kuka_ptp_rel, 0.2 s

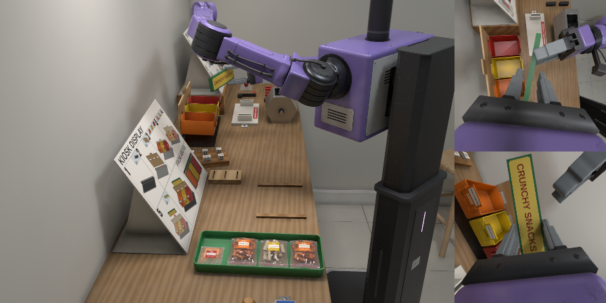R joints 66 31 104 92 71 9 -89, 624 71 233, 52 84 -11, 15 4 99, 49. L joints 120 41 68 84 103 74 -45, 611 135 305, 25 -43 -87, -87 -50 0, 32. Torso joints 725. Base. Camera -677 1158 725, 70 -57 -43, -64 -76 -3

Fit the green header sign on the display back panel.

R: PTP_REL {A1 6.79, A2 -0.83, A3 -10.09, A4 -2.56, A5 -1.75, A6 -11.36, A7 10.41}
R: GRIP(38.8)
L: PTP_REL {A1 0.03, A2 -0.14, A3 0.02, A4 -0.12, A5 0.01, A6 0.08, A7 0.00}
